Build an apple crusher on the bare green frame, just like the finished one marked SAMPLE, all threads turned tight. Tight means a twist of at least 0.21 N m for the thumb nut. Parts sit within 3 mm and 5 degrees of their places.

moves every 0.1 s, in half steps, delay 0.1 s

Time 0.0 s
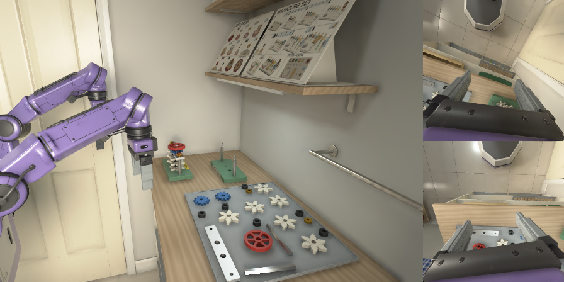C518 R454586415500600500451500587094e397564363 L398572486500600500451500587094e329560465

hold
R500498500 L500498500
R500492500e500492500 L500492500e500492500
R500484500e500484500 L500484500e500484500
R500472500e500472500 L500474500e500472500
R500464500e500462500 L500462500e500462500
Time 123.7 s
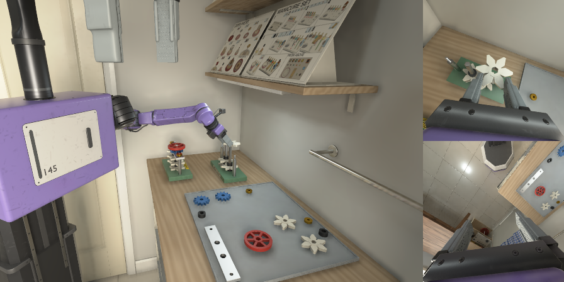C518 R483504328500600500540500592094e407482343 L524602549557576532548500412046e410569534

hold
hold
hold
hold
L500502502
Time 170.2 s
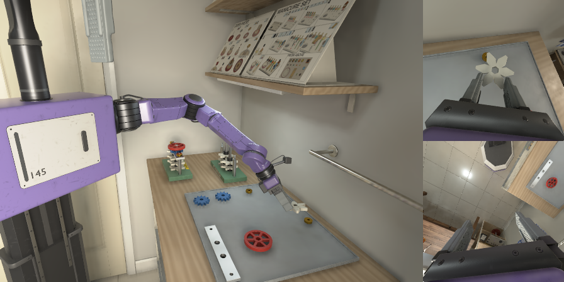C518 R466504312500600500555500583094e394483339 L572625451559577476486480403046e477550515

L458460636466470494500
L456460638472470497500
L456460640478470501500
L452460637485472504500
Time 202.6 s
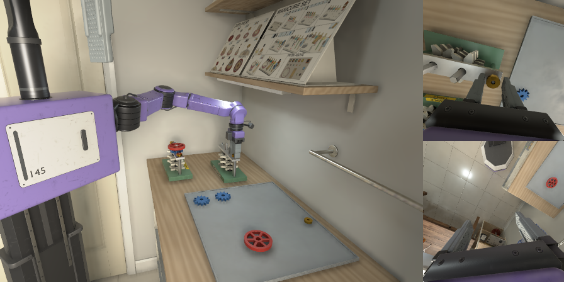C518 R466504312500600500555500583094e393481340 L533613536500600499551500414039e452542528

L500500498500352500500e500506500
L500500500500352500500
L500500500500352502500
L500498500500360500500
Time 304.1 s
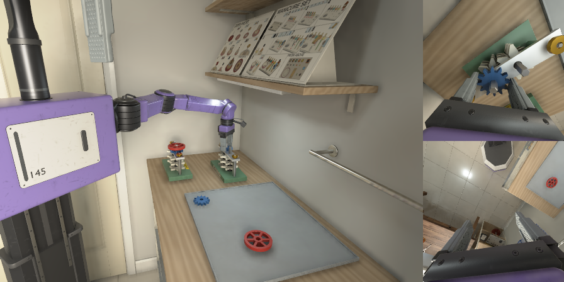C518 R466504312500600500555500583094e394482339 L525615567501600500451501413076e451546528

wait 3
L498474500
L498446500
L500414496
L504402486
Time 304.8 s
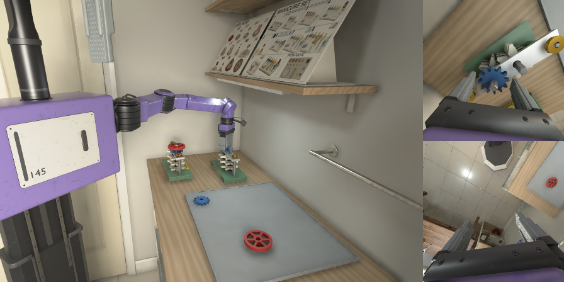C518 R466504312500600500555500583094e394482339 L525610567501600500451501413076e450544529

L514420463500504500500
L526454435500508500500
L539494408500516502500
L547520389500522502500
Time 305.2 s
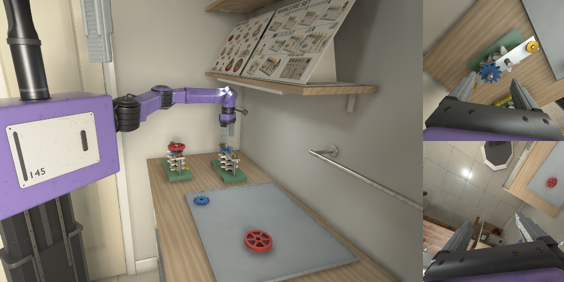C518 R465504312500600500555500583094e394482339 L527598561501600501449501414076e449541529

L550534379500528502500
L549540375498528500500
L537540373498530500500
L523542372498530500500
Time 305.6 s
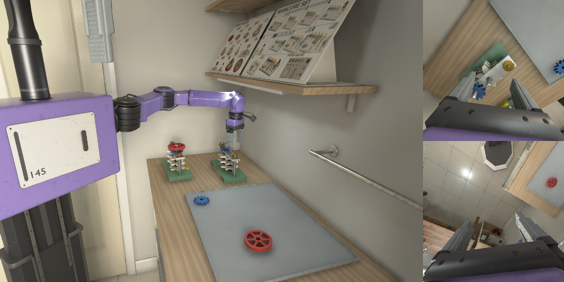C518 R466504312500600500555500583094e394482339 L535604542500600501437501423076e453543528

L499544373500530500500
L478548379500528500500e485502504
L449548387498528500500e471498509
L427546399498528500500e452492513
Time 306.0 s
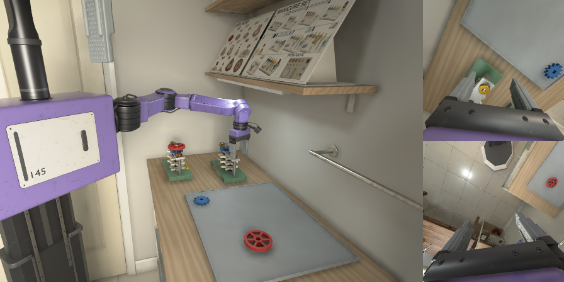C518 R466504312500600500555500583094e394482339 L536611521500600501425501434076e452544528

L405544413498530500500
L392542423498530500500
L383542430498530502500
L383542432498528502500
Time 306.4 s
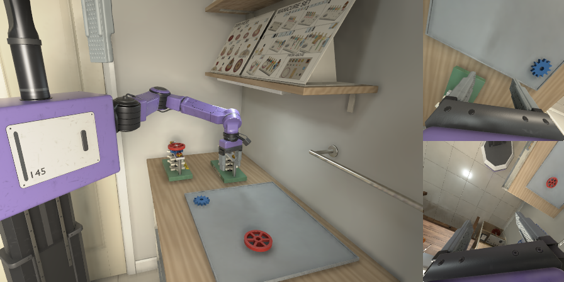C518 R466504312500600500555500583094e394482339 L521619507501600501415501448076e441543530

L387544429500528502500
L396548424500526502500
L413554417500522502500
L431554418498516500500
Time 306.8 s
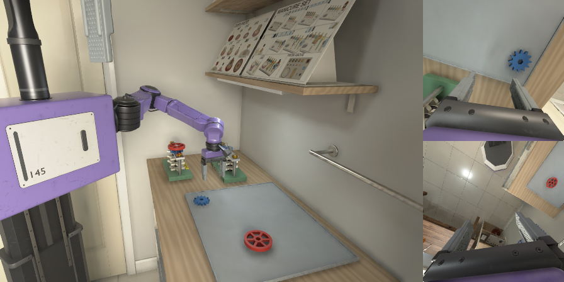C518 R465504312500600500555500583094e394482339 L503626495500600501408501462076e433542531

L452548426
L468538442
L482522466
L492510483
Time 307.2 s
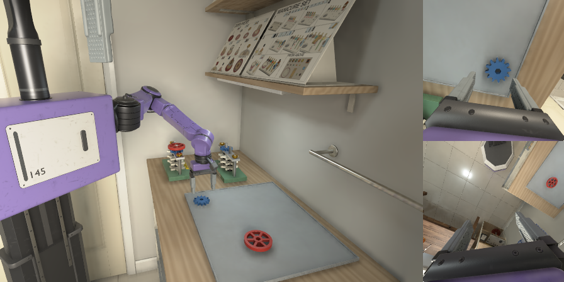C518 R466504312500600500555500583094e394482339 L495634483501600500406501467076e436544531

hold
hold
hold
L500520502
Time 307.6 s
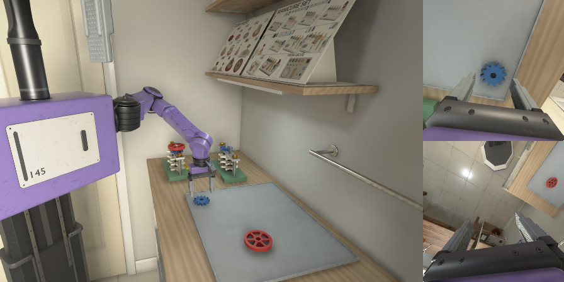C518 R465504312500600500555500583094e394482339 L494634482501600500406500467076e436544531

L500540502
L500550502e531506496
L500546500
L500532500
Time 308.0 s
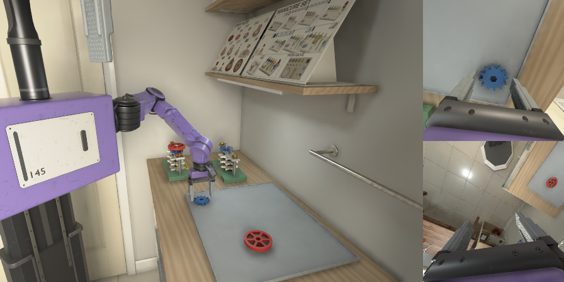C518 R466504312500600500555500583094e394482339 L494641482500600500406500467076e440545531

L500518498500500500500
L500508500
L500502500
hold
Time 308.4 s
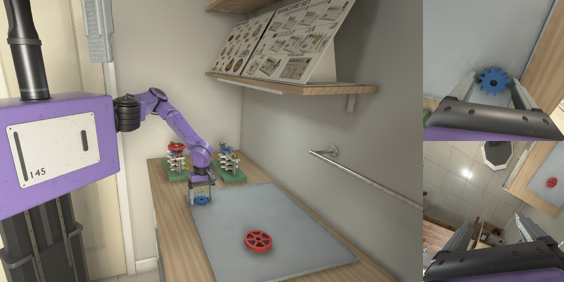C518 R465504312500600500555500583094e394482339 L494644482500600500406500467076e441545530

L500500500500500500460
L500500500500500500460
L500500500500500500460
L500498500500500500490
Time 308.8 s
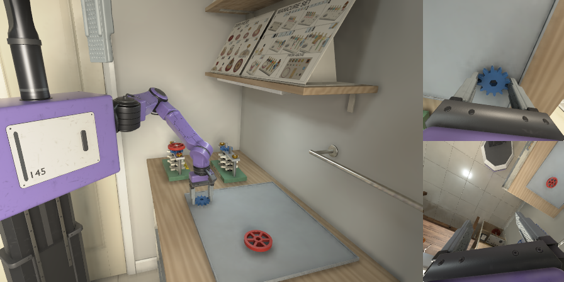C518 R466504312500600500555500583094e394482339 L495644482500600500406500467065e441545530

L500498500500500500490
L500498500500500500490
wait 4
L500472500
L502442504
L511412525
L524402553500502500500
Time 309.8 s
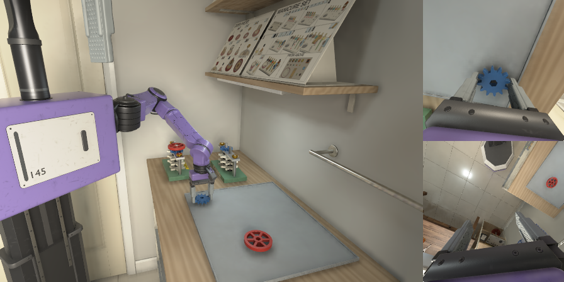C518 R466504312500600500555500583094e394482339 L495638482500600500406500467065e437543531

L539406583
L550418604500504502500
L557428617
L560432622500504500500
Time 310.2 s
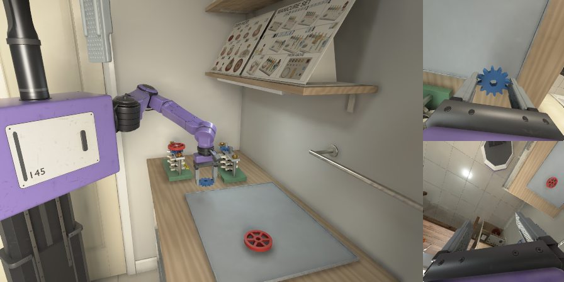C518 R465504312500600500555500583094e394482339 L501623495500600499405500468065e430540531

L558432622502504500500
L559432620
L557432619502504500500
L559434620500504500500
